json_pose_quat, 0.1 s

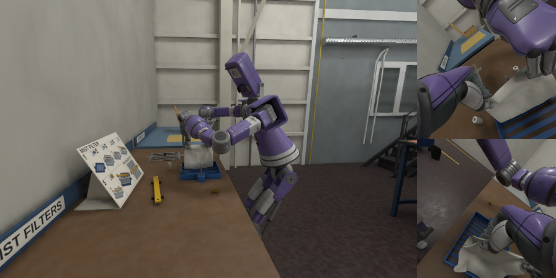R 353 1 160, 0 0 -100, 0 100 0, 0, tips 15 33 125, 22 47 124, 4 48 126, -13 47 122. L 491 1 160, 0 0 -100, -1 100 0, 2, tips 15 -35 126, 21 -51 126, 4 -54 125, -13 -47 121. Base. Camera 483 1318 465, -9 -98 -19, -100 9 0
{"right": {"position": [0.353, 0.001, 0.160], "rotation": [0.000, 0.001, -1.000, 0.001], "gripper": 0.000, "thumb": [0.015, 0.033, 0.125], "index": [0.022, 0.047, 0.124], "middle": [0.004, 0.048, 0.126], "ring": [-0.013, 0.047, 0.122]}, "left": {"position": [0.491, 0.001, 0.160], "rotation": [0.000, 0.004, -1.000, 0.000], "gripper": 0.002, "thumb": [0.015, -0.035, 0.126], "index": [0.021, -0.051, 0.126], "middle": [0.004, -0.054, 0.125], "ring": [-0.013, -0.047, 0.121]}, "base": [0.000, 0.000, 0.000]}

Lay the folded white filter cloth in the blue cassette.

{"right": {"position": [0.353, 0.026, 0.128], "thumb": [0.016, 0.047, 0.120], "index": [0.021, 0.041, 0.122], "middle": [0.004, 0.043, 0.124]}, "left": {"position": [0.491, 0.026, 0.128], "gripper": 0.000, "thumb": [0.016, -0.053, 0.120], "index": [0.020, -0.042, 0.122], "middle": [0.004, -0.052, 0.124], "ring": [-0.012, -0.048, 0.121]}}
